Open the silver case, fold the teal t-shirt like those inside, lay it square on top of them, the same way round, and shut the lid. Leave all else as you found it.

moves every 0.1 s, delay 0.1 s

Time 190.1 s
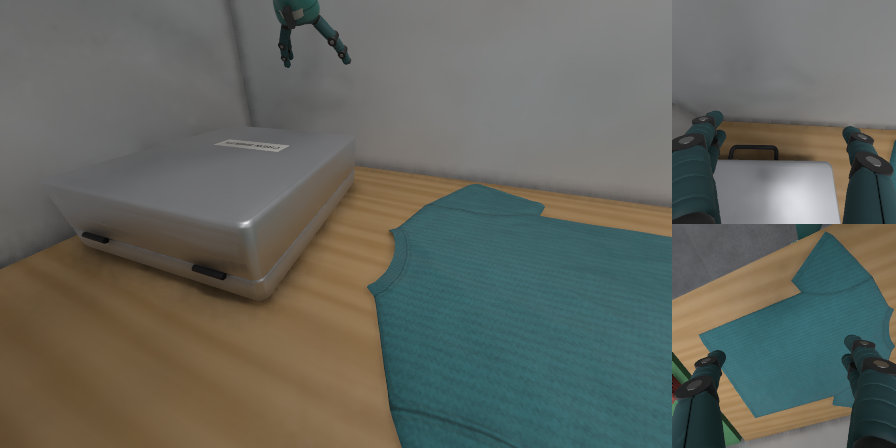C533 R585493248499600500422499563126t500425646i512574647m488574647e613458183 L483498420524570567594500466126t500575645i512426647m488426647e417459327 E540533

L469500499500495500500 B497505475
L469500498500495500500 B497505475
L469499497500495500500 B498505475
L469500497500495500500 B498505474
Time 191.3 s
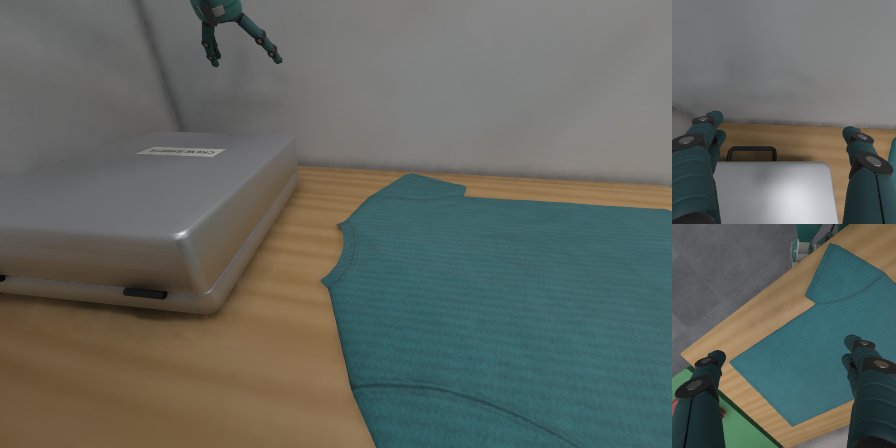C533 R585493248499600500422499563126t500425646i512574647m488574647e613458183 L444498414509570570599500488126t500575645i512426647m488426647e394452313 E540533

L473500492500496500500 B498504478
L475500493500496500500 B498504478
L476500493500496500500 B498504479
L476499492500496500500 B498504480
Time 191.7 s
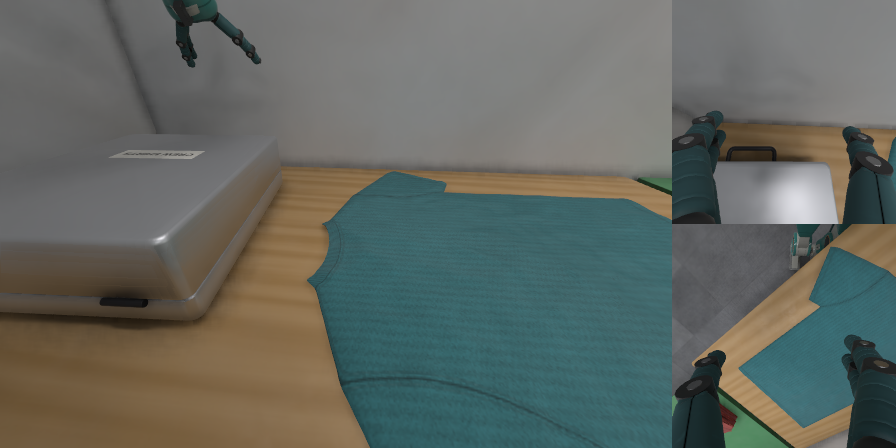C533 R585493248499600500422499563126t500425646i512574647m488574647e613458183 L433498410504570571600500494126t500575645i512426647m488426647e388449308 E540533

L477500492499496500500 B498504481
L479500492500496500500 B498504481
L480500492500496500500 B499504481
L480500493500497500500 B499503483
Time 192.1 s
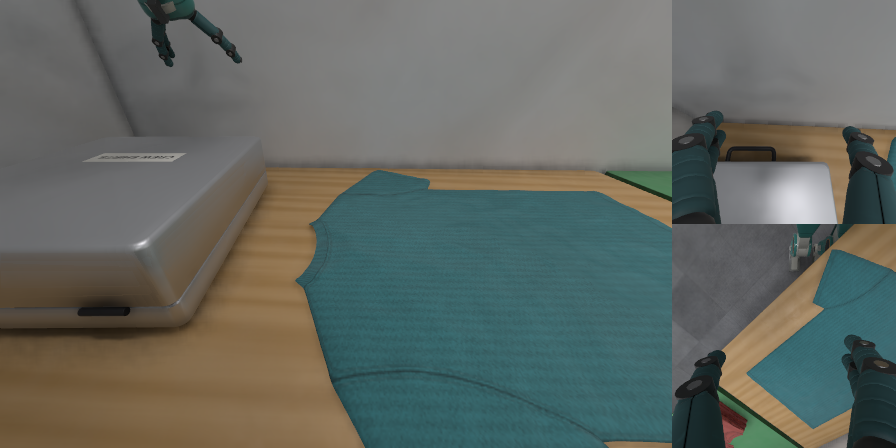C533 R585493248499600500422500563126t500425646i512574647m488574647e613458183 L424498407500570571600500500126t500575645i512426647m488426647e384447302 E540533

L482500493500497500500 B498503484
L483500493500497500500 B498503485
L483500492500497500500 B499503485
L485500493 B499502487
